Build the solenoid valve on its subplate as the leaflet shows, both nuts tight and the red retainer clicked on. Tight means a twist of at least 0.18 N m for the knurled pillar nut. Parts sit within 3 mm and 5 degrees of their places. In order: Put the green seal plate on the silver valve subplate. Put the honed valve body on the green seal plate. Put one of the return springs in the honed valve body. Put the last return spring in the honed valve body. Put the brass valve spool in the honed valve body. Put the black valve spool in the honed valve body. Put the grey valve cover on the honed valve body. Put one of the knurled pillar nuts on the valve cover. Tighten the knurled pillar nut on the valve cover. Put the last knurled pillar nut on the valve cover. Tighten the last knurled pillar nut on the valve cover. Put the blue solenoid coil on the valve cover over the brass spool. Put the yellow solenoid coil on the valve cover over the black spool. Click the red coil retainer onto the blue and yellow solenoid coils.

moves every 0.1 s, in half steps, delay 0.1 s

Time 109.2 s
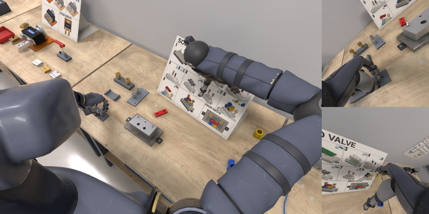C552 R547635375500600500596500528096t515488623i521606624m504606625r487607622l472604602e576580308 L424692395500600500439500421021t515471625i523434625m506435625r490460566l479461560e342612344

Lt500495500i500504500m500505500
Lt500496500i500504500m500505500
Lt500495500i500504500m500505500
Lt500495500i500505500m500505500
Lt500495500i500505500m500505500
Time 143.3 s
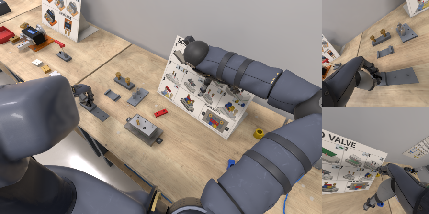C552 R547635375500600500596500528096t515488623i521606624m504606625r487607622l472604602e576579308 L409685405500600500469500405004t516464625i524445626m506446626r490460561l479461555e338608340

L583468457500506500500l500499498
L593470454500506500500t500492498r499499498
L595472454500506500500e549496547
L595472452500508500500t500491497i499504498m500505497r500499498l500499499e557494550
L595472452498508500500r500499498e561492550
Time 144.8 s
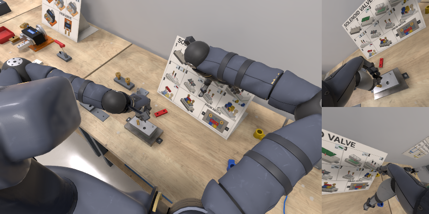C552 R547635375500600500596500528096t515488623i521606624m504606625r487607622l472604602e576580308 L480667369500600500445500416004t516464624i524445625m506446625r490457557l478458551e388605370

L493536491500514498500
L496524496
L500512498
hold
hold
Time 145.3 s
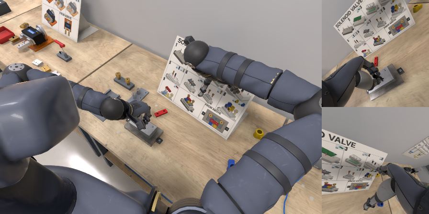C552 R547635375500600500596500528096t515488623i521606624m504606625r487607622l472604602e576580308 L479674367501600500438501421004t515464625i524445625m506446625r489457556l478458551e386610369

L498498500
hold
hold
hold
L500508500
L498516500500500502500
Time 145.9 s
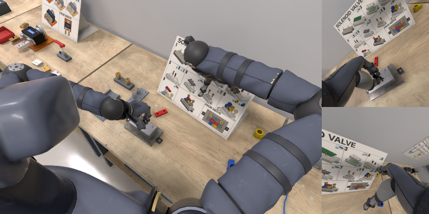C552 R547635375500600500596500528096t515488623i521606624m504606625r487607622l472604602e576580308 L478674367501600500438501421004t515464625i524445625m506446625r489457556l478458551e386610369

L498516500t498491497i500503499m500506497
L498512500502500502500
hold
hold
hold
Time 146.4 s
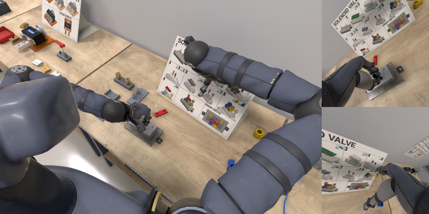C552 R547635375500600500596500528096t515488623i521606624m504606625r487607622l472604602e576580308 L478677367499600501438500421004t515464624i524445625m507446625r489457556l478458551e386612369

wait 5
L498500500
Lt500491497m499507496
hold
hold
hold
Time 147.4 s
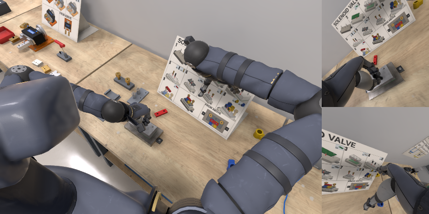C552 R547635375500600500596500528096t515488623i521606624m504606625r487607622l472604602e576580308 L478677367499600501438501421004t515464624i524445625m507446625r489457556l478458551e386612369

L500506498
L500512498
L500510500
Le504496500
hold
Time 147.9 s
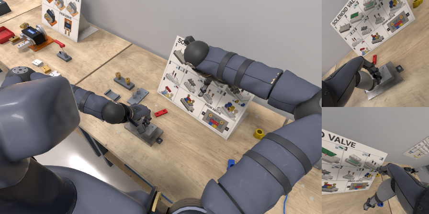C552 R547635375500600500596500528096t515488623i521606624m504606625r487607622l472604602e576580308 L478679367499600501438500421004t515464624i524445625m507446625r489457556l478458551e386613369

hold
hold
L500506500
L500512500
hold
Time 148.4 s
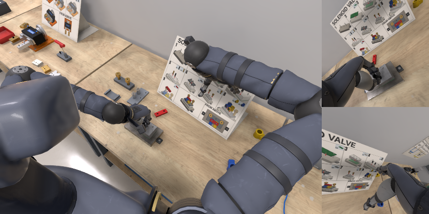C552 R547635375500600500596500528096t515488623i521606624m504606625r487607622l472604602e576579308 L478679367499600501438500421004t515464624i524445625m507446625r489457556l478458551e387613369

L500502500
hold
L500500500
Lt500494499i499502500m499505498
Lt500498499i500501500m500502499
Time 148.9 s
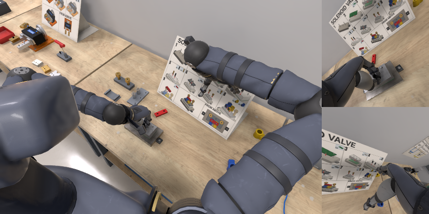C552 R547635375500600500596500528096t515488623i521606624m504606625r487607622l472604602e576579308 L478681367499600501438501421004t516464624i524445625m507446625r489457556l478458551e387613369

Lt500501500i500499500m500499500
L500500500t500502500i500498500m500498500
Lt500503500i500496500m500497500
Lt500504500i500496500m500496500
Lt500508500i500491500m500489500r500502503l500502504
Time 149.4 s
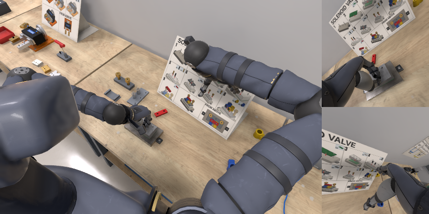C552 R547635375500600500596500528096t515488623i521606624m504606625r487607622l472604602e576579308 L478681367499600501438500421010t516468625i524442625m506443625r489457556l478458551e387613369

Lt500506500i500492500r500501503l500501503
Lr500502506l501502506
Lr500501504l501501504
Li499499500l500500503
Lr500500502l500500502
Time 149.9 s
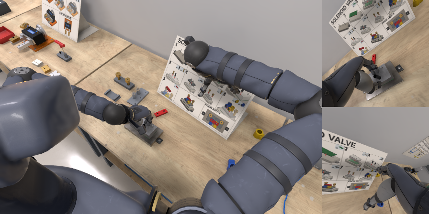C552 R547635375500600500596500528096t515488623i521606624m504606625r487607622l472604602e576579308 L478681367499600501438500421026t516474625i524433625m506433625r490459562l478461557e387613369

hold
Lr500500502
Lr500500502l501500501
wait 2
L500476500t500508500i500491500m500492500
L498452506t500516500i500483500m500483500
L492450536t500522500i500478500m500478500
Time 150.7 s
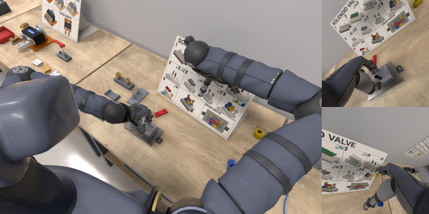C552 R547635375500600500596500528096t515488623i521606624m504606625r487607622l472604602e576579308 L478677367499600501438501421036t515479625i523428625m506428625r490459566l479461560e387612369

L483462569498498500500m500484500e466460496
L478470589
L476478595
L478488597500498500500i500499500
L478496597
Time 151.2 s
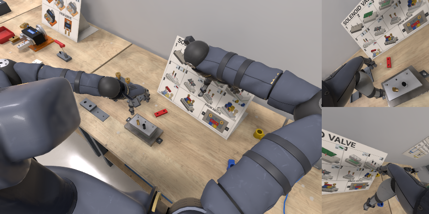C552 R547635375500600500596500528096t515488623i521606624m504606625r487607622l472604602e576580308 L473668388499600500439500421075t515498625i523409625m507408625r490459566l479461560e379604368

L478504595500498498500e490498497
L476514595500498498500e498500500
L476522593
L478526587500498500500
L483528571
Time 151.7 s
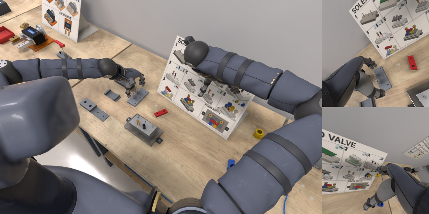C552 R547635375500600500596500528096t515488623i521606624m504606625r487607622l472604602e576580308 L466672414500600499441499420075t515498625i523408625m507408625r490459566l479461560e377604367

L489530551502498498500
L494530526
L498526506
hold
L500504500
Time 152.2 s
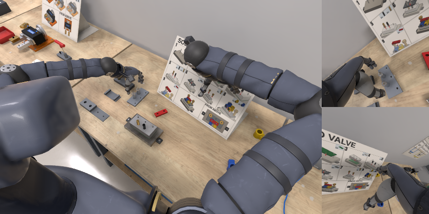C552 R547635375500600500596500528096t515488623i521606624m504606625r487607622l472604602e576580308 L464679423500600500441500419075t515498625i523408625m507408625r490459566l479461560e380610368

hold
hold
hold
L500518498
L500536500500500502500e508510501
L500544500
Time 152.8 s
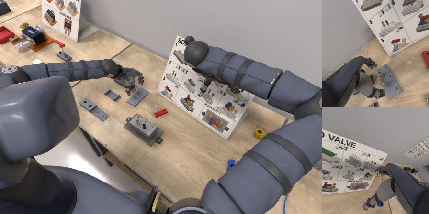C552 R547635375500600500596500528096t515488623i521606624m504606625r487607622l472604602e576580308 L464682423500600500441500419075t515498625i523408625m507408625r490459566l479461560e380611368

L500540500
L500534500
L500522500
L500510498
hold
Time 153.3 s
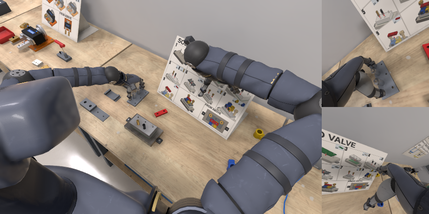C552 R547635375500600500596500528096t515488623i521606624m504606625r487607622l472604602e576580308 L464691423500600500441500419075t515498625i523408625m507408625r490459566l479461560e383615368

hold
Lt500496500i500504500m500505500
hold
Lt500496500i500505500m500505500
Lt499496500i500505500m500505500
Lt499496500i500505500m500505500
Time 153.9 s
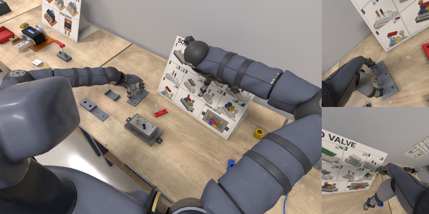C552 R547635375500600500596500528096t515488623i521606624m504606625r487607622l472604602e576580308 L464691423500600500441500419066t516494625i523413625m506414625r490459566l479461560e383615368

Lt500496500i500505500m500505500
Lt500496500i500505500m500505500
L500500500t500496500i500505500m500505500
Lt500496500i500505500m500505500
Lt500496500i500505500m500505500
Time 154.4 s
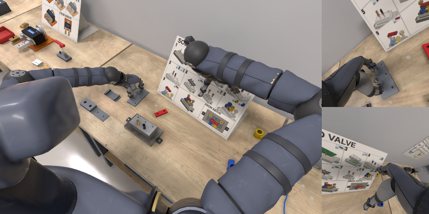C552 R547635375500600500596500528096t515488623i521606624m504606625r487607622l472604602e576580308 L464691423500600500442500419051t515488625i523422625m506422625r490459566l479461560e383615368

Lt500496500i500501500m500505500
Lt500501500m500502500
Lt501494499i500504499m500502499
Lt501487498i500507499m500505498r500500497l500500497
Lt501481497i499509498m500508497l501500497
Lt501483498i499509499m500507498r500500497
Lt501482497i498512498m500506499r500500497l501499497
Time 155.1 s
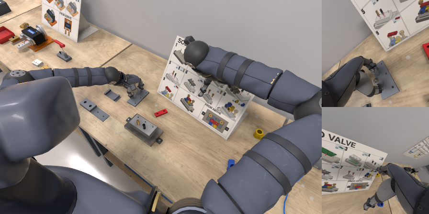C552 R547635375500600500596500528096t515488623i521606624m504606625r487607622l472604602e576580308 L464691423500600500441500419044t515485624i524423625m506428624r490459563l479461557e383615368

L500488498500498500500t502483497
L502472494500494500500i498513498r500500497l500500498
L503462482500486500500r500499497l500500498
L506460466500474500500
L507462458500466500500
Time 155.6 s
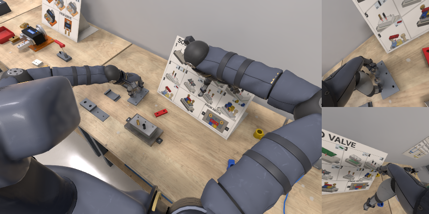C552 R547635375500600500596500528096t515488623i521606624m504606625r487607622l472604602e576580308 L464686421500600500446500416042t515483624i524423625m506430624r490459559l479460554e382613368

L507462456500464500500r500499498l500499498e504484502
L507464456500464500500e514482505
L509466456500464500500e518486505
L509468455500464502500e522490505
L509466455500464502500e532484508
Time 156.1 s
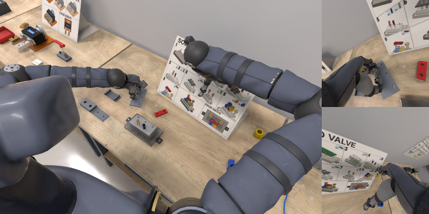C552 R547635375500600500596500528096t515488623i521606624m504606625r487607622l472604602e576579308 L466677410500600500477500403042t515483624i524423625m506430624r490458556l478459551e383610368

L509464455500464500500
L509464455498464500500
L509464455498464502500
L509468453498464502500
L509466455500464502500
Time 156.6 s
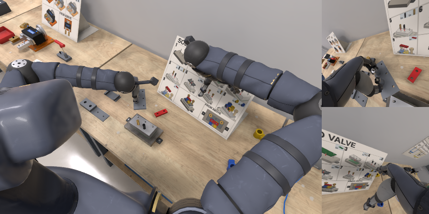C552 R547635375500600500596500528096t515488623i521606624m504606625r487607622l472604602e576580308 L469668397500600500511500401042t515483624i524423625m506430624r490458556l478459551e391607370

L509466455500464502500e548482503
Re500494502 L509472455498464500500e548468501
L509480455498464500500e548456499
L509490455498462502500e550458497
L509500455500462502500e557464494
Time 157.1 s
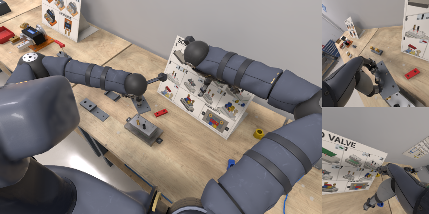C552 R547635375500600500596500528096t515488623i521606624m504606625r487607622l472604602e576580308 L471660385500600500544500410042t515483624i524423625m506430624r490458556l478459551e403600371

L509512455500464502500e555468492
L507522456498464500500e549480491
L507524460498468500500e547494491
L506524464500472500500e543496491
L504522474500480500500i498514498m501503500r500499499l500499500e531490492
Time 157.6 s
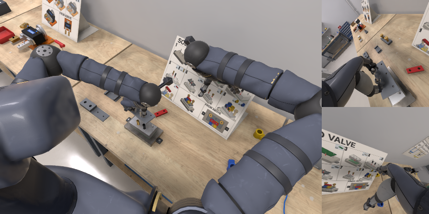C552 R547635375500600500596500528096t515488623i521606624m504606625r487607622l472604602e576579308 L474664373499600500572500431042t515483624i524423625m506430624r490458556l478459551e417594369

L503522486500488500500e522492493
L500518494e512498497
hold
hold
hold
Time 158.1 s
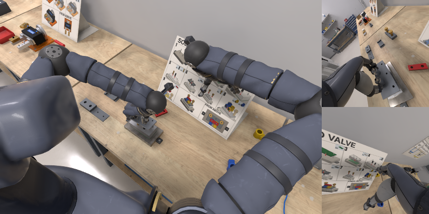C552 R547635375500600500596500528096t515488623i521606624m504606625r487607622l472604602e576579308 L474669370499600500579501439042t515483624i524423626m506430625r490457556l478458551e423593368

hold
hold
L498502496504500496500
L496506494506502494500
L496506494508502495500
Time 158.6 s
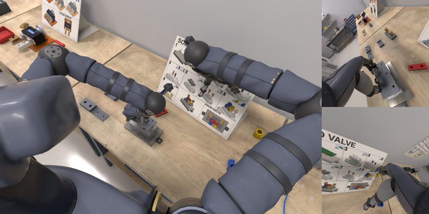C552 R547635375500600500596500528096t515488623i521606624m504606625r487607622l472604602e576579308 L474670369501600502579501438042t515483624i524423626m506430625r490457556l478458551e422593368

L496504496506502496500
hold
hold
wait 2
L500498500502500500500
hold
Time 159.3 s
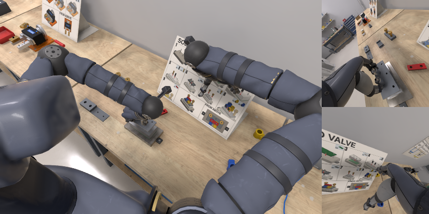C552 R547635375500600500596500528096t515488623i521606624m504606625r487607622l472604602e576579308 L474671369503600505578501437042t515483624i524423626m506430625r490457556l478458551e422593368

L500498500
hold
hold
L500506500
L500512500
hold
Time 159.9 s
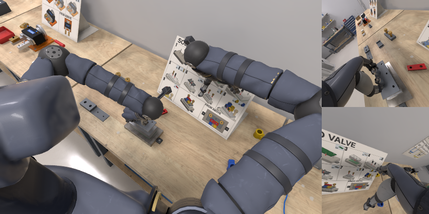C552 R547635375500600500596500528096t515488623i521606624m504606625r487607622l472604602e576579308 L474672369503600506578502437042t515483624i524423626m506430625r490457556l478458551e422593368

L500502500
hold
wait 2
L498506498
L498516498
L500520498
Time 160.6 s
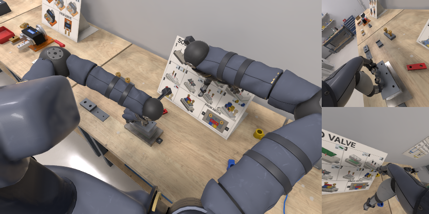C552 R547635375500600500596500528096t515488623i521606624m504606625r487607622l472604602e576579308 L474673369503600506578502437042t515483624i524423626m506430625r490457556l478458551e422595368

L500518500
L500516500
L500514498
L500508498
hold
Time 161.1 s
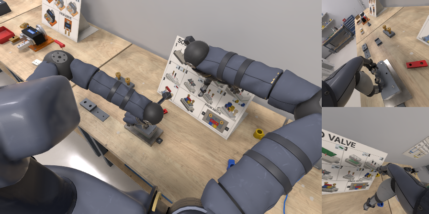C552 R547635375500600500596500528096t515488623i521606624m504606625r487607622l472604602e576579308 L474678369503600506578502438042t515483624i524423626m506430625r490457556l478458551e423598368

Lt503484498i497515497m500502499
hold
L500502500t502488499i498511498
Lt501496499i500504499m500501500
Lt500501500i501499500m500499500
Lt500502500i500498500m500498500
Lt500503500i500497500m500496500
Lt500504500i500496500m500495500
L500500500t500511500i500489500m501482500r500502504l501502502
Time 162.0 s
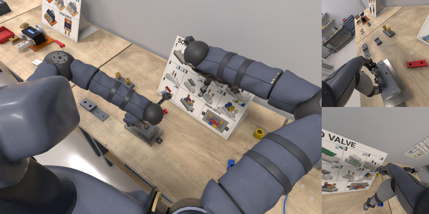C552 R547635375500600500596500528096t515488623i521606624m504606625r487607622l472604602e576579308 L474679369503600506578502437047t515486624i524420626m506428625r490457556l478458551e423598368

Lt500509500i499491500m500483500r500501504l500501503
Li499495500m500489500r500502507l501502505
Ll500500504
Lr500500503l500500502
Lr500500502l500500502
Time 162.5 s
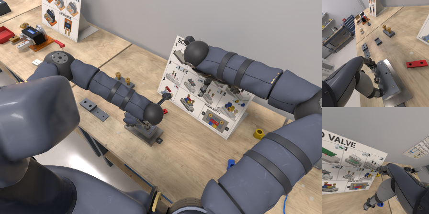C552 R547635375500600500596500528096t515488623i521606624m504606625r487607622l472604602e576579308 L474679369503600506578502437071t515496624i524410626m506410625r490460563l478460556e423598368

Lr500500502
Ll500500502
Lr500500501
L500496500t500495500i500503499m500504500r500500501l501501501
L500474500t500487500i500511499m500512500l501501501
L498452504500502500500i500512500m500512500e490466499
L488442523500508500500t501490500i500505501m500504500r500500499l500500499e470454502
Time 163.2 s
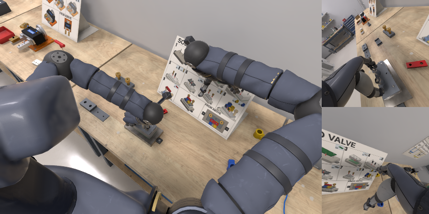C552 R547635375500600500596500528096t515488623i521606624m504606625r487607622l472604602e576579308 L474676369503600506578502437061t515491624i524415625m506415625r490460566l479461559e423597368

L479442547498514500500t500502500i500502500m500502500r499500500l500499500e454454503
L471454570498520502500t501494500i500504500m500504500r500500499
L464470588498524502500t500494499i500505499m500505499r500500498l500500499
L462482596498526502500t500491499i500505499m500505499l500500498
L462490594500528500500t500502500i500498500m500498500r500500501l500501501e438486500
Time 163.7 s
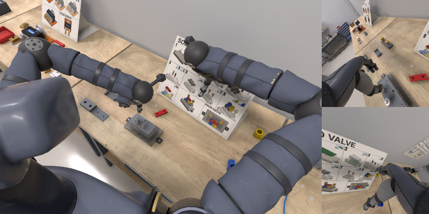C552 R547635375500600500596500528096t515488623i521606624m504606625r487607622l472604602e576580308 L468663383503600504568501426042t515481624i524425625m506425625r490460565l479460559e410587369

L462500594500528500500m500497501l500500501
L462508594500528502500
L462514594500528502500
L464516594500528500500e460512499
L464516594500528502500e466510498
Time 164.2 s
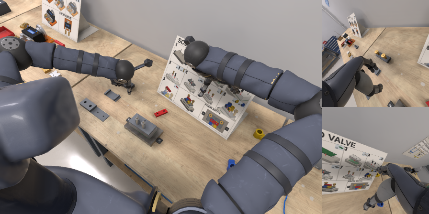C552 R547635375500600500596500528096t515488623i521606624m504606625r487607622l472604602e576580308 L457664409502600502546501411045t515483624i524423625m506423625r490460566l478461559e394587369

L464516594500528502500e474520500
L462516594500526500500e476524500
L462516592500526500500e484522501
L464516592502528500500
L466516588500526500500
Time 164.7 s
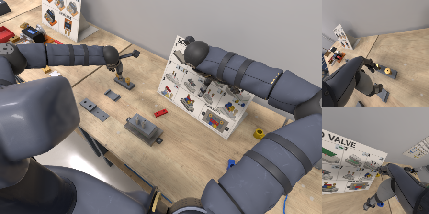C552 R547635375500600500596500528096t515488623i521606624m504606625r487607622l472604602e576579308 L446668435501600500521500402045t515483624i524423625m506423625r490460566l478461559e387591369

L471520574500522500500
L480526555502516500500
L492528530502508500500
L499526508
L502516500
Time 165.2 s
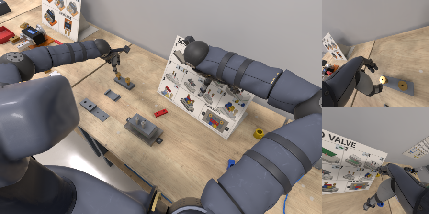C552 R547635375500600500596500528096t515488623i521606624m504606625r487607622l472604602e576579308 L439674452500600500504500400045t515483624i524423625m506423625r490460566l478461559e389600370

hold
L500500498500500500500
hold
L500500500
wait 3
L500520496
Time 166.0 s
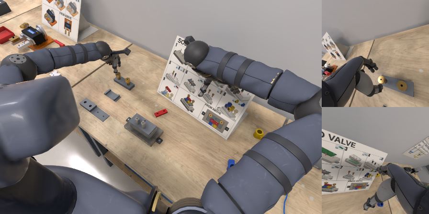C552 R547635375500600500596500528096t515488623i521606624m504606625r487607622l472604602e576579308 L439676452500600500504500400045t515483624i524423625m506423625r490460566l478461559e389602370

L498538494e504514502
L498540496e506516500
L500528500e506514500
L500514500e504508500
hold
